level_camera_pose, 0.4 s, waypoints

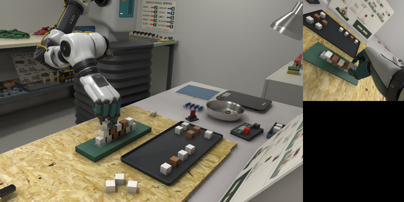R -104 312 647, 0 100 0, 79 0 -61, 9, tips 15 29 124, 15 62 126, 6 45 64, -10 43 57, -22 41 51. Base. Camera 399, 2 35 94, 100 -6 0
R474578412500600500579500439009t500500500i500500500m500500500r500500500l500500500 B500500500

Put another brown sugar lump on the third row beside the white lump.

R474573412500600500579500439015t500497500i500506499m500499504r500498507l501498506
